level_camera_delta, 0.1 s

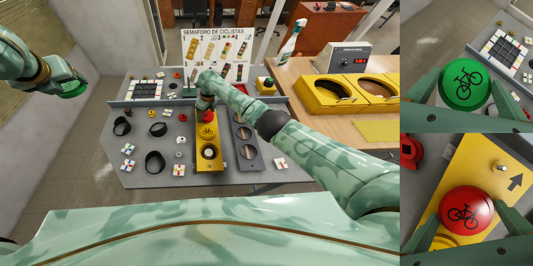R 33 534 444, -1 100 0, 68 1 73, 91. L -411 271 346, -31 77 56, 87 0 49, 81. Base. Camera 589, 0 85 53, 100 0 0

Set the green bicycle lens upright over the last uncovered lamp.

R501487499 L510505499498504500490
